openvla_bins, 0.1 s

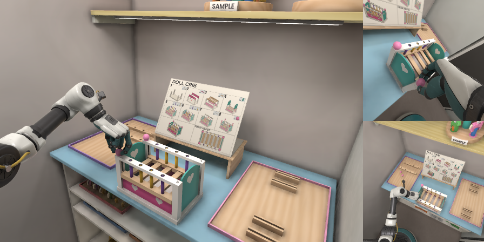R -221 103 803, -4 91 40, 99 9 -9, 18, tips 14 29 124, 23 62 125, 6 61 125, -10 42 57, -22 41 52. Base. Camera 601, 3 -92 -40

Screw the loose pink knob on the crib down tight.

128 128 128 127 163 143 9 128 128 128 128 128 128 128 128 128 128 129 127 128 128 128 128 128 128
